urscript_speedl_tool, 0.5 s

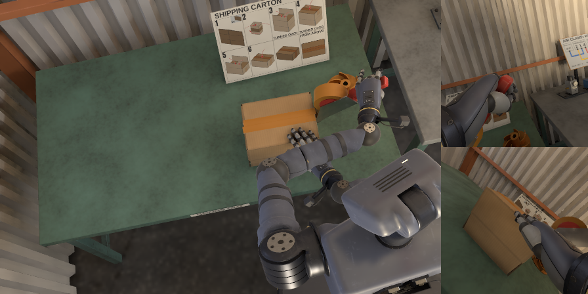R 95 1547 571, -24 88 42, -43 -48 77, 30, tips 56 104 74, 27 144 97, 4 153 102, -18 145 97, -40 123 85. L 342 1385 763, 39 66 64, 19 62 -76, 0, tips 22 -72 100, 21 -78 127, 5 -32 80, -9 -29 82, -30 -93 108. Base. Camera 1674, -11 92 37, 99 12 0

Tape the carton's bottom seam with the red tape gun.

speedl(in_tool([0.000, 0.000, 0.000, 0.00, 0.00, 0.00]), a=5) # right
rq_move(215) # right
set_thumb([0.000, 0.000, 0.000]) # right
set_index([0.000, 0.002, -0.003]) # right
set_middle([0.000, -0.001, 0.002]) # right
set_ring([0.000, 0.000, 0.000]) # right
set_little([0.000, 0.000, 0.000]) # right
speedl(in_tool([-0.009, -0.039, -0.056, 0.09, 0.28, -0.22]), a=5) # left
rq_move(255) # left
set_thumb([0.000, 0.000, 0.000]) # left
set_index([0.000, 0.000, 0.000]) # left
set_middle([0.000, 0.000, 0.000]) # left
set_ring([0.000, 0.000, 0.000]) # left
set_little([0.000, 0.000, 0.000]) # left
set_base([0.000, 0.000, 0.000])
